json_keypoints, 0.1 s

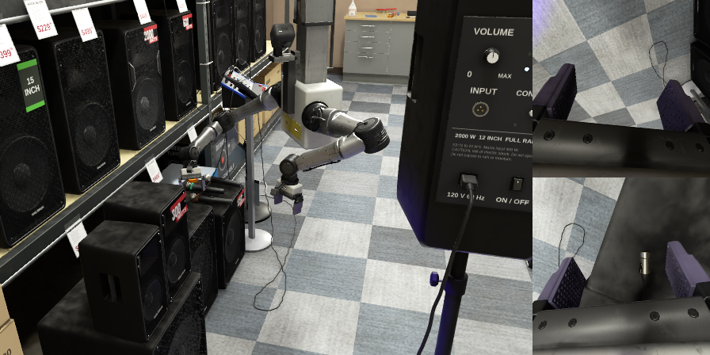R 545 -141 725, 5 43 -90, 100 -5 3, 94. L 279 423 869, 6 -3 -100, 39 -92 5, 94. Base. Camera 948 2049 1806, -31 -85 -42, -94 34 0
{"right": {"points": [539.2, -192.7, 832.7, 488.0, -138.0, 723.0, 601.8, -143.3, 726.5]}, "left": {"points": [271.5, 426.4, 989.2, 301.2, 370.9, 872.2, 256.9, 475.8, 866.7]}, "base": [0.0, 0.0, 0.000]}

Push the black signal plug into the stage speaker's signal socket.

{"right": {"points": [541.6, -231.0, 807.3, 494.7, -164.9, 702.1, 607.4, -182.2, 702.8]}, "left": {"points": [271.6, 426.4, 989.0, 301.2, 371.0, 872.0, 256.9, 475.9, 866.6]}, "base": [0.0, 0.1, 0.000]}
